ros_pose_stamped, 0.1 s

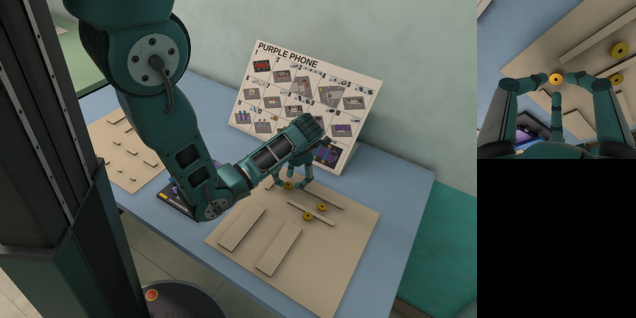R 366 281 36, 0 0 -100, -10 -99 0, 34, tips 0 -25 152, 22 13 153, -22 13 153. Base. Camera 212 -382 719, 0 73 -68, 100 5 6
pose: {position: {x: 0.3659, y: 0.2810, z: 0.0363}, orientation: {x: 0.999, y: -0.050, z: 0.001, w: 0.001}}
gripper: {position: 0.0341}
thumb: {thumb_x: 0.0000, thumb_y: -0.0252, thumb_z: 0.1521}
index: {index_x: 0.0222, index_y: 0.0128, index_z: 0.1526}
middle: {middle_x: -0.0220, middle_y: 0.0127, middle_z: 0.1525}
base: {forward: 0.0000, left: 0.0000, turn_left: 0.000}

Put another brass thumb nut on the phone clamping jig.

pose: {position: {x: 0.3656, y: 0.2818, z: 0.0221}, orientation: {x: 0.999, y: -0.050, z: 0.001, w: 0.000}}
thumb: {thumb_x: 0.0000, thumb_y: -0.0253, thumb_z: 0.1521}
index: {index_x: 0.0223, index_y: 0.0130, index_z: 0.1527}
middle: {middle_x: -0.0221, middle_y: 0.0123, middle_z: 0.1526}
base: {forward: -0.0001, left: 0.0000, turn_left: 0.000}
